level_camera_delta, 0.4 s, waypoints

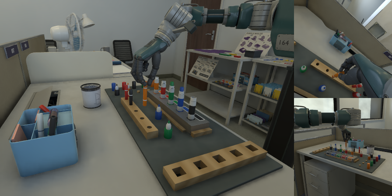R 4 157 548, -1 100 -1, -92 -1 -39, 3, tips 16 40 124, 22 58 123, 3 59 122, -10 40 66, -21 39 59. Base. Camera 304, 1 36 93, 100 -3 0

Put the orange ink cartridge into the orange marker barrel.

R540444653500500500497t499511496i499497499m501495498r500500499l500500500 B500500500
